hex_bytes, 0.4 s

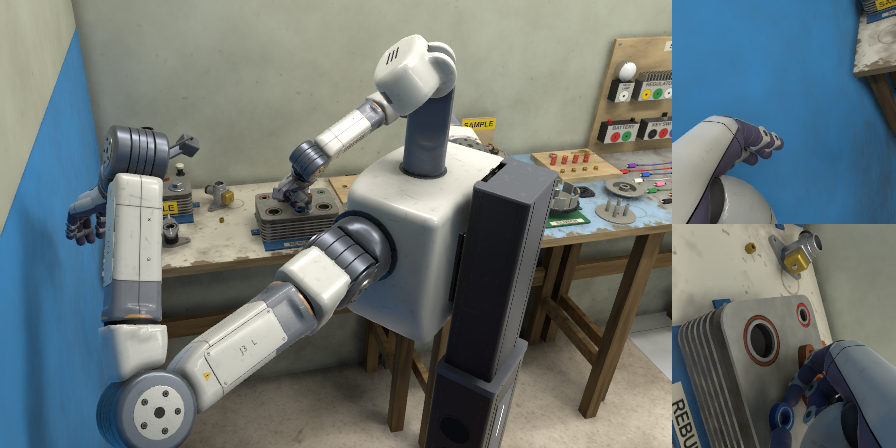R -63 800 1386, 31 92 22, -70 7 71, 9, tips 16 30 106, 18 64 108, 7 44 65, -10 42 57, -22 41 52. L -320 539 806, 0 100 0, 79 0 -61, 96, tips 15 12 123, 21 -106 124, 4 -106 125, -13 -107 122, -28 -104 102. Base. Camera 879, 2 52 86, 100 -3 0

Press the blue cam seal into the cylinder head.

7FA8237EA800800800FFF80F8017F6800800800800800800800800800800800800800800800800800800000800800800800800800800800800800800800800800800800800800
